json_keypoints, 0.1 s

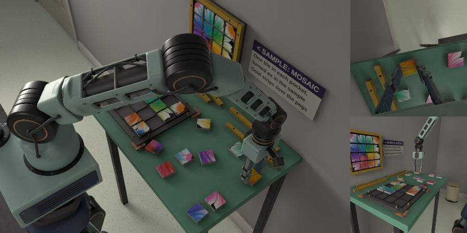R 521 -261 31, 0 0 -100, -100 -6 0, 46. Base. Camera -58 -628 1035, 39 53 -75, 80 -60 0
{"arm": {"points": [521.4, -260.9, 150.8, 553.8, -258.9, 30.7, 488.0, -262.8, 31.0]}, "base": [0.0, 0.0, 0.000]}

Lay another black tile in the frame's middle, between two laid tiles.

{"arm": {"points": [519.5, -255.1, 166.7, 547.7, -254.4, 46.7, 491.0, -256.3, 46.7]}, "base": [-0.2, -0.1, 0.000]}
